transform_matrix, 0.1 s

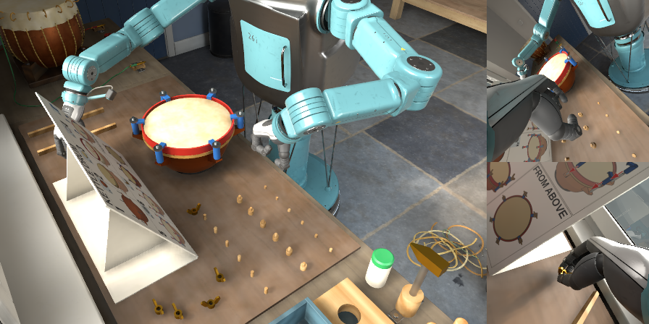R 743 -147 39, 0 0 -100, 94 33 0, 8, tips 15 35 124, 23 57 125, 6 58 125. L 507 338 162, 0 -1 -100, 9 100 -1, 19, tips 17 -23 107, 17 -70 108, 6 -44 74. Base. Camera 1046 799 790, -52 -53 -67, -71 71 -1
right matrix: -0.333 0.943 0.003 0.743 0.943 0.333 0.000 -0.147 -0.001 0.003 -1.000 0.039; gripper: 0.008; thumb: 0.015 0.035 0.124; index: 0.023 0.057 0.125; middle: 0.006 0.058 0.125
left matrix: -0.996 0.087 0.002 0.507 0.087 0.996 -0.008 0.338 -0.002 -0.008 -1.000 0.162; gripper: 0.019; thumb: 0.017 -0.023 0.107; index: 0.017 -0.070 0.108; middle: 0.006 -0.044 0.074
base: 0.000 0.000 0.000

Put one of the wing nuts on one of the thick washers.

right matrix: -0.551 0.834 0.005 0.710 0.834 0.551 0.001 -0.166 -0.002 0.004 -1.000 0.060; gripper: 0.000; thumb: 0.015 0.042 0.122; index: 0.023 0.054 0.124; middle: 0.006 0.054 0.124
left matrix: -0.996 0.087 0.001 0.507 0.087 0.996 -0.005 0.337 -0.002 -0.005 -1.000 0.162; gripper: 0.018; middle: 0.006 -0.043 0.073
